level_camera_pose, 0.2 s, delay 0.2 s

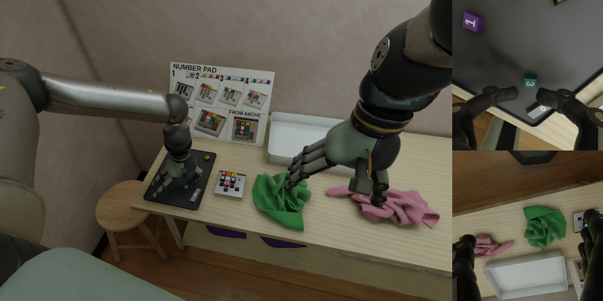R 193 328 213, 0 100 0, -93 0 35, 126, tips 0 -75 145, 23 74 147, 0 74 147, -23 74 147. L -144 625 414, -5 100 -2, 94 6 33, 19, tips 0 19 129, 23 -103 129, 0 -18 131, -23 -103 129. Base. Camera 1458, 0 74 68, 100 0 0
R548582303500600500407500535126t500500500i500500500m500500500r500500500 L464656353495600498594506533019t500500500i500500500m500500500r500500500 B500500500

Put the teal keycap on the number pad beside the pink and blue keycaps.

L464661353495600498595506531019m500501500r500501501
